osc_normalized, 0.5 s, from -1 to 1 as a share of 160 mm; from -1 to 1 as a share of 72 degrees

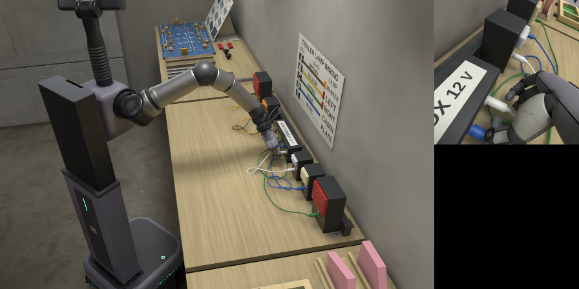R 454 -549 862, 41 -22 -88, -70 -69 -16, 19, tips 15 15 91, 14 57 92, 5 37 62, -9 34 55. Base. Camera -681 -1213 1845, 61 54 -59, 65 -76 -4

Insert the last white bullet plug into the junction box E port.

[-0.359, 0.294, 0.374, -0.112, -0.027, -0.015, 0.68, -0.007, 0.040, -0.004, 0.000, 0.000, 0.000, 0.000, 0.000, 0.000, 0.000, 0.000, 0.000, 0.000, 0.000, 0.000]
